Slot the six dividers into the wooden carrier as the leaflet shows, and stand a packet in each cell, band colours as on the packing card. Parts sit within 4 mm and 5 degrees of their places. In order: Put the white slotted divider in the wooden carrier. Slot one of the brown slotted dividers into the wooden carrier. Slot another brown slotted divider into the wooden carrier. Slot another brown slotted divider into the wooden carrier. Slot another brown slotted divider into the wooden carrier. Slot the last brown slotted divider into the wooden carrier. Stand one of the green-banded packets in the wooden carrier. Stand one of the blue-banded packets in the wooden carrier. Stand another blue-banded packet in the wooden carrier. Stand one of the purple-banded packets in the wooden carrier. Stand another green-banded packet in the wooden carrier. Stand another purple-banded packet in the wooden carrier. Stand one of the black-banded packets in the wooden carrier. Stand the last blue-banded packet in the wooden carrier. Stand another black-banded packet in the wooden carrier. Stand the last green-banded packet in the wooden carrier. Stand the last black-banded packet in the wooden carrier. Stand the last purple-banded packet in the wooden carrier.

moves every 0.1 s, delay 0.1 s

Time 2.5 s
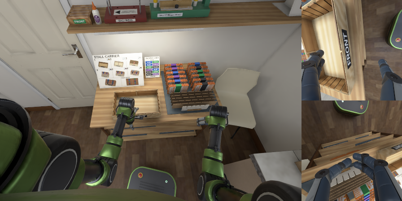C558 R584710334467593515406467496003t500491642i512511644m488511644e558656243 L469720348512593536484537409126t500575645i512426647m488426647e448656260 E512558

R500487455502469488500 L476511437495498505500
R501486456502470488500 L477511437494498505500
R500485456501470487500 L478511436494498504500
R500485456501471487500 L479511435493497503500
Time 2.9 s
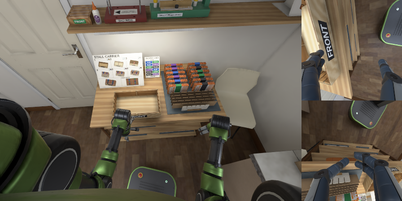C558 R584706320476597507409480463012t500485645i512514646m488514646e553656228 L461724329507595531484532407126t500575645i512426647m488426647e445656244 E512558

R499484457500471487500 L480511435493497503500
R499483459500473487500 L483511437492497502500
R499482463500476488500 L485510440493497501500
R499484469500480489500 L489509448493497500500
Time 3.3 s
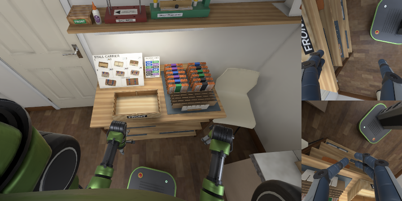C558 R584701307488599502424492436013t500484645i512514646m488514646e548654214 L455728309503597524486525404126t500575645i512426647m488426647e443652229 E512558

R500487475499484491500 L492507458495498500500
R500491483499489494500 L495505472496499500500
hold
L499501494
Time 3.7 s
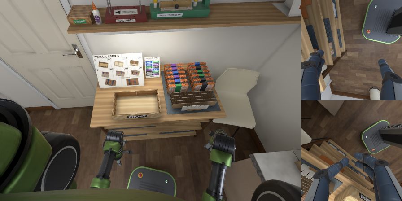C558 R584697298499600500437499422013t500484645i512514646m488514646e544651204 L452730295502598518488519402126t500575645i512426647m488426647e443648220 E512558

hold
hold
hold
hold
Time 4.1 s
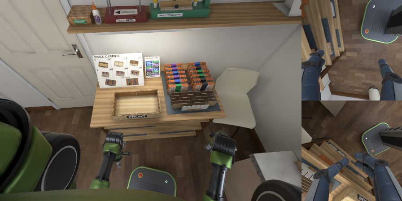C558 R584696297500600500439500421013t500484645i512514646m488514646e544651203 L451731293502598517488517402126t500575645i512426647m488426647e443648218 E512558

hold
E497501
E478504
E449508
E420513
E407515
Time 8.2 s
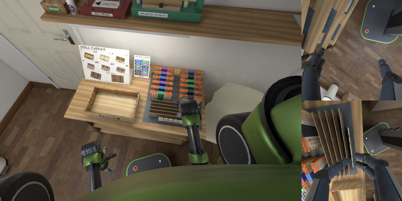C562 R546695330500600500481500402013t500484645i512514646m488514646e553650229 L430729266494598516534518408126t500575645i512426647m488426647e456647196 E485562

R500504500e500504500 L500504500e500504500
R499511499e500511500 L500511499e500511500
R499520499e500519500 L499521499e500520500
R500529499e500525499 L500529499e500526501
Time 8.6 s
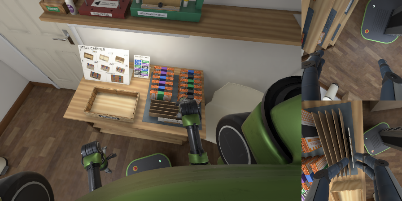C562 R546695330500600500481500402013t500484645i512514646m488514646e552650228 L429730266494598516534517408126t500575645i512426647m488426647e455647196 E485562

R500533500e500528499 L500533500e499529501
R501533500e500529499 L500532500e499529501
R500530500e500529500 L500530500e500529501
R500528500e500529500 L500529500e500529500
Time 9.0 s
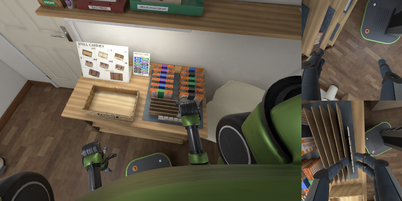C562 R546696330500600500481500402013t500484645i512514646m488514646e553650228 L429731266494598516534517408126t500575645i512426647m488426647e455647196 E485562

R500528499e500529500 L500528500e500529500
R500528499e500529500 L500528500e500529500
R500525500e500529500 L500525500e500528499
R500518500e500525501 L500518500e501524498
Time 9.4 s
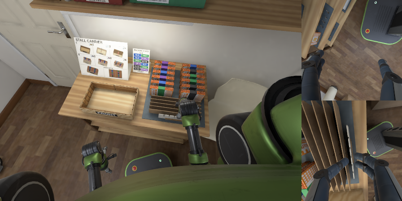C562 R546696330500600500481500402013t500484645i512514646m488514646e553649228 L429731266494598516534517408126t500575645i512426647m488426647e455647196 E485562

hold
hold
hold
hold
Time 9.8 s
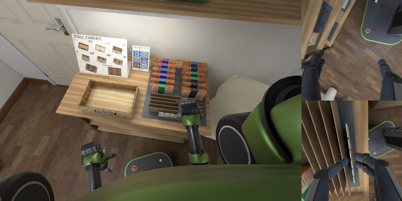C562 R546695330500600500481500402013t500484645i512514646m488514646e553650228 L429729266494598516534517408126t500575645i512426647m488426647e455647196 E485562

R499508500500499500500
R498515501
R497521501500498500500
R497524501
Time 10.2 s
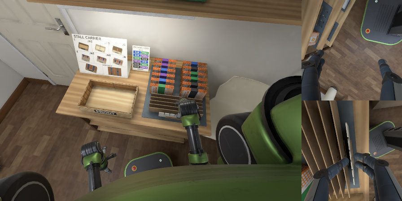C562 R545697331500600500482500402013t500484645i512514646m488514646e553650228 L429729266494598516534517408126t500575645i512426647m488426647e455647196 E485562

R498524500
R499523500
R500516499
hold
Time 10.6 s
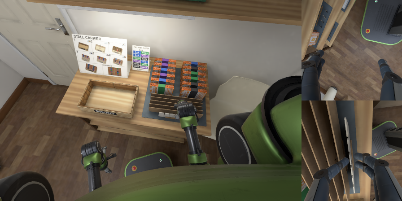C562 R545705331500600500483500401013t500484645i512514646m488514646e553650228 L429729266494598516534517408126t500575645i512426647m488426647e455647196 E485562

hold
hold
R500501500
hold
R500500500t500503500i500497500m500497500
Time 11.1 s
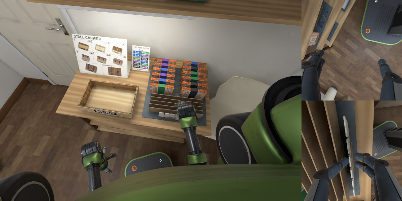C562 R545706331500600500483500401013t500484645i512514646m488514646e553649228 L429729266494598516534517408126t500575645i512426647m488426647e455647196 E485562

Rt500504500i500496500m500496500
Rt500504500
Rt500504500i500496500m500496500
Rt500504500i500496500m500496500
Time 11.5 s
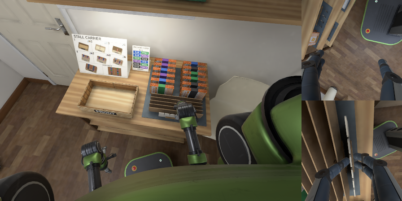C562 R545706331500600500483500401007t500488645i512512646m488512646e553649228 L429729266494598516534517408126t500575645i512426647m488426647e455647196 E485562

Rt500504500i500496500m500496500
Rt500499500i500496500m500496500
Rt500499500i500496500m500496500
Rt500503498i500499499m500499499
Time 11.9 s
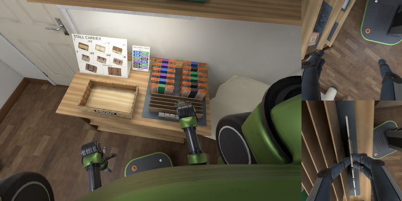C562 R545706331500600500483500401001t500490646i512508647m488508647e553649228 L429729266494598516534517408126t500575645i512426647m488426647e455647196 E485562

Rt500508497i500498499m500498499
R500499500t500511496i500497498m500496498
R500492500i500495498m500495498
R499482500t500508497
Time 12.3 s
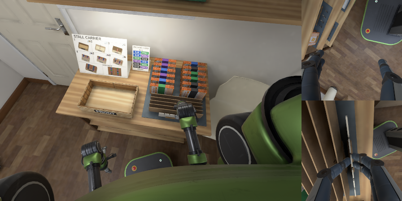C562 R545706331500600500483500401000t500491645i512507646m488507646e553649228 L429729266494598516534517408126t500575645i512426647m488426647e455647196 E485562

R497472499m500494497
R493464499i500494497
R487458499
R484455500500501500500
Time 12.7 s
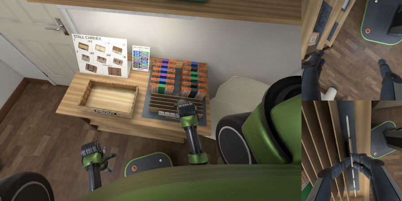C562 R544699331500600500483500401000t500492645i512507646m488507646e553650228 L429729266494598516534517408126t500575645i512426647m488426647e455647196 E485562

R487460499500505500500
R494469498499510501500
R502480498499513501500
R507488498499515501500
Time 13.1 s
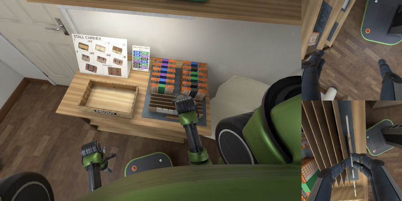C562 R540686330500600500479500402000t500492645i512507646m488507646e555651232 L429729266494598516534517408126t500575645i512426647m488426647e455647196 E485562

R511494498499516501500
R513496498500517501500
R516498497500518500500
R518499497499520500500
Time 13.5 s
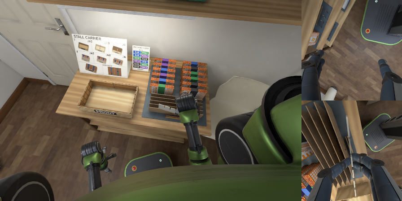C562 R543683330498600499463499407000t500492645i512507646m488507646e555651233 L429729266494598516534517408126t500575645i512426647m488426647e455647196 E485562

R520500497499523500500
R522500497499525501500
R523499497499526501500
R523499496499526501500
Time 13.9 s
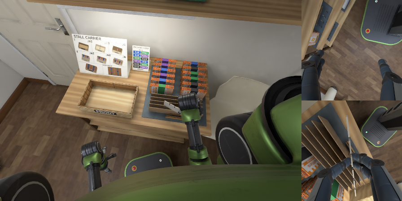C562 R549683329498600499442498419000t500492645i512507646m488507646e553651234 L429729266494598516534517408126t500575645i512426647m488426647e455647196 E485562

R523500496499526500500
R523500496499526500500
R523500496499526500500
R523500496499526501500
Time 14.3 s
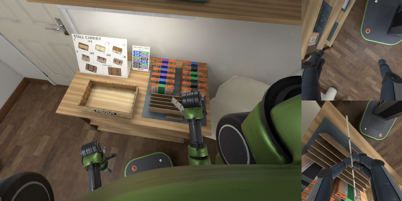C562 R556683328496600499421496439000t500492645i512507646m488507646e551652235 L429729266494598516534517408126t500575645i512426647m488426647e455647196 E485562

R523500496499526501500
R523499496499526501500
R523499496499526500500
R523499497499526500500
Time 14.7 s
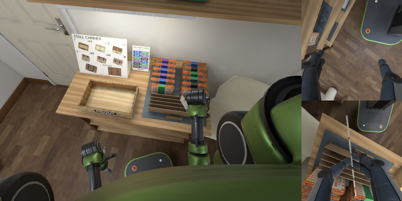C562 R563683326494600500407494464000t500492645i512507646m488507646e548653238 L429729266494598516534517408126t500575645i512426647m488426647e455647196 E485562

R523500497499526500500
R523500496499525501500
R521500497499524501500
R519500497499521500500
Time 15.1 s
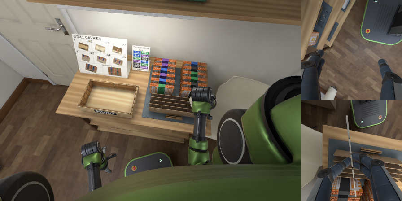C562 R571683326494600500401494492000t500492645i512507646m488507646e547654243 L429729266494598516534517408126t500575645i512426647m488426647e455647196 E485562

R516500497499518500500
R512499498499514500500
R508499498
hold
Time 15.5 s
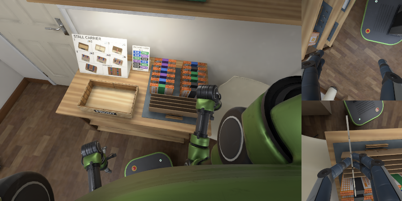C562 R576683325493600501401493513000t500492645i512507646m488507646e546654247 L429729266494598516534517408126t500575645i512426647m488426647e455647196 E485562

L500500499
hold
hold
B501502500
B503506500
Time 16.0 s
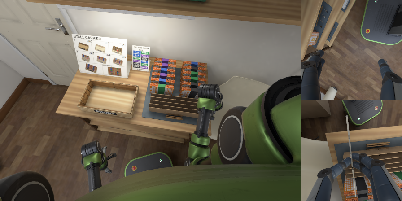C562 R577683324493600501402493517000t500492645i512507646m488507646e546654247 L429729266494598516534517408126t500575645i512426647m488426647e455647196 E485562

B506512500
B510518500
B514524500
B518530500
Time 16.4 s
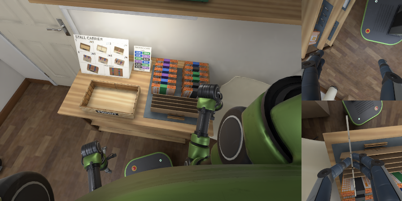C562 R576683325493600501402493516000t500492645i512507646m488507646e544654248 L428729266493598516534518408126t500575645i512426647m488426647e454647196 E485562

B520536500
B523540501
B526545501
B528549500
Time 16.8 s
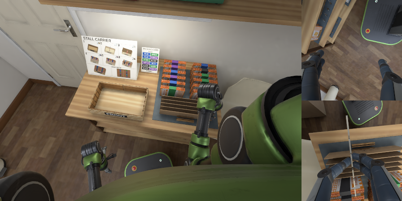C562 R577683324493600501402493516000t500492645i512507646m488507646e545654247 L429729266494598516534518408126t500575645i512426647m488426647e455647196 E485562

B530553500
B532556500
B533558500
Rt500506497 B534560500
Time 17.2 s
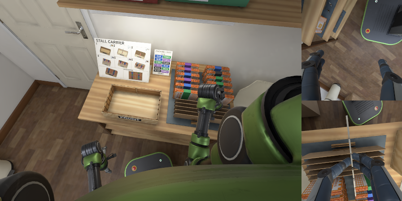C562 R577683325493600501402493516000t500492645i512507646m488507646e542654249 L429729266494598516534518408126t500575645i512426647m488426647e451647197 E485562

B535562501
B536563501
B536563500
B535562500
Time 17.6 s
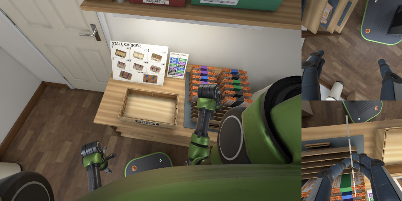C562 R577683325493600501402493516000t500491645i512507646m488507646e546654248 L429729266494598516534517408126t500575645i512426647m488426647e455647196 E485562

B535561501
B534559501
B532557500
B530554500
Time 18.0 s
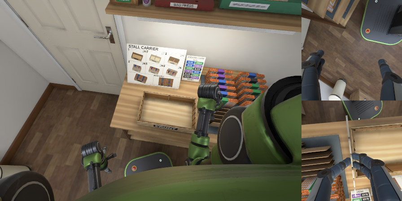C562 R577683324493600501402493516000t500491645i512507646m488507646e546654247 L429729266494598516534517408126t500575645i512426647m488426647e456647196 E485562

B529550500
B527546500
B524542500
B521537500
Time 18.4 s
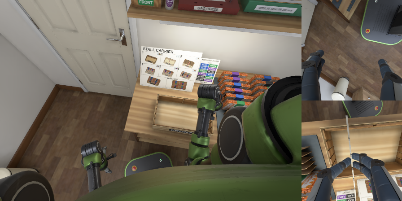C562 R578683324493600501402493516000t500491645i512507646m488507646e547654247 L430730266494598516534517408126t500575645i512426647m488426647e456647196 E485562

B518531500
B514525501
B511520501
B508514500
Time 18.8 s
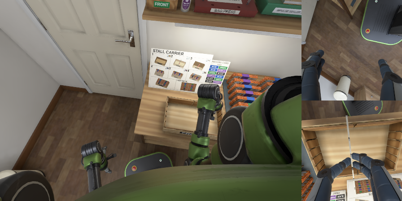C562 R578683324493600501402493516000t500491645i512507646m488507646e547654247 L430730266494599516534517408126t500575645i512426647m488426647e457647195 E485562

B504508500
hold
hold
hold
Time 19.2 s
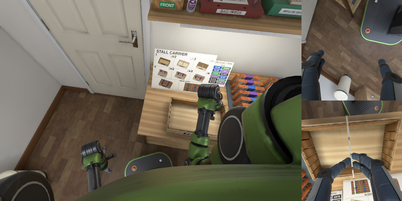C562 R578683324493600501402493516000t500491645i512507646m488507646e547654247 L430730266494598516534517408126t500575645i512426647m488426647e456647195 E485562

hold
hold
hold
R498504500
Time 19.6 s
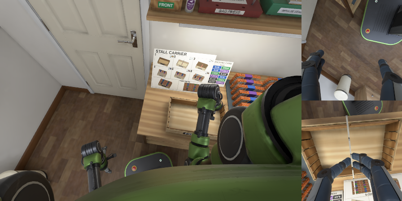C562 R577683324493600501402493516000t500491645i512507646m488507646e546654248 L429729266494598516534517408126t500575645i512426647m488426647e455647196 E485562

R498509499500501500500
R498513499
R498514499
R499515500
